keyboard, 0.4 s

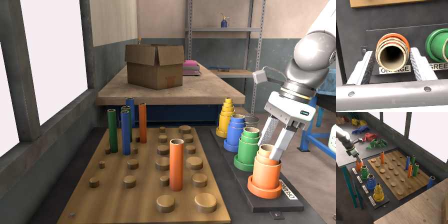R 232 248 517, -30 95 -1, -4 0 100, 55. Base. Camera 363, 0 30 95, 100 0 0

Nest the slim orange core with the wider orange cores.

> a15 r30 w1 l1
